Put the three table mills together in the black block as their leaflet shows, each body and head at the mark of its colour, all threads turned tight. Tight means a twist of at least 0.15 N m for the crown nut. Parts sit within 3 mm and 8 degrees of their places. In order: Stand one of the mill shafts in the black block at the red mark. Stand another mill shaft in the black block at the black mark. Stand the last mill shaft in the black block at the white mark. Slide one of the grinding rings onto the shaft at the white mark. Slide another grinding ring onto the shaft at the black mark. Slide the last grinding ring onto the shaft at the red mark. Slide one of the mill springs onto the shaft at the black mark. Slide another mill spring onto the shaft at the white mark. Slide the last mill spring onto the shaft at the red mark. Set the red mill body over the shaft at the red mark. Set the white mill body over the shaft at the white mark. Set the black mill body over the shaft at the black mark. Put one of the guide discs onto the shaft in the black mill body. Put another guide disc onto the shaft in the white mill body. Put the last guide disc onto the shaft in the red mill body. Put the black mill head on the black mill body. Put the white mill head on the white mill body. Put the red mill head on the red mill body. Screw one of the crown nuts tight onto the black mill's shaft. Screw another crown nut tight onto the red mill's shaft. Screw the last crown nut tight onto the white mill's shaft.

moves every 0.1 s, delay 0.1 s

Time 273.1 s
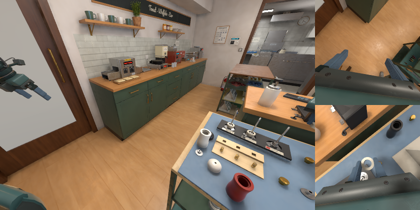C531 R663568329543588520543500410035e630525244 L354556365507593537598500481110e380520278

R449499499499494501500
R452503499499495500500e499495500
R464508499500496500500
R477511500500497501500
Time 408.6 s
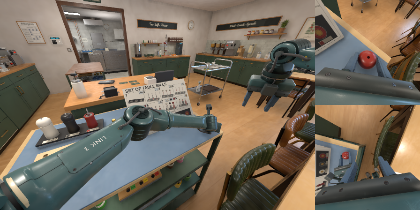C531 R604555343509599515582501443062e616516263 L576602368540564566585500448050e485546310

L450473490500490500500e458469518
L446479488500488500500
L444484487500487501500
L443486487499487501500
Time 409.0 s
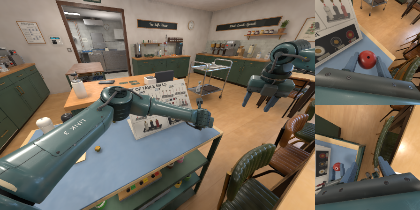C531 R605556343509599514582501443062e616516263 L557591364531564571592500460050e469533317

L442488487499487501500
L442489488500487500500
L442489488500487500500e462484500
L442489489500487501500
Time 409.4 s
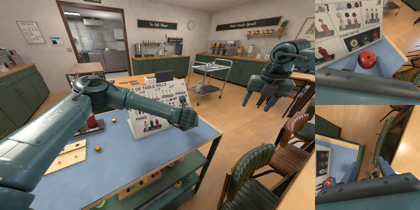C531 R604555343509599515582501443062e616516263 L533585358517564575597500478050e451527319

L441490491499487501500
L440491492499487501500
L440489494500487500500e459491491
L440489495500487500500e459491488
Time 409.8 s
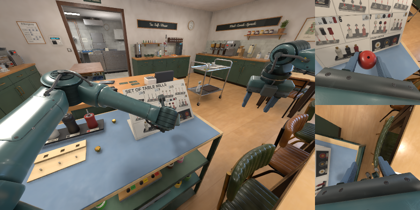C531 R605556343509599515582501443062e616516263 L508581354504564576600500496050e434523318

L440489497500486501500e458493486
L440490498499486501500e458497484
L440490500499487500500e457498480
L440490502500487500500e456499477
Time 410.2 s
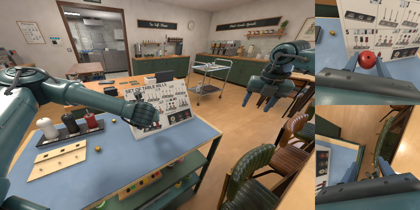C531 R604556343509599515582501443062e616516263 L483576352489564576599500515050e416520312

L440490503500487501500
L441489504500487501500
L441489505500487500500
L441490505500487500500e466507470
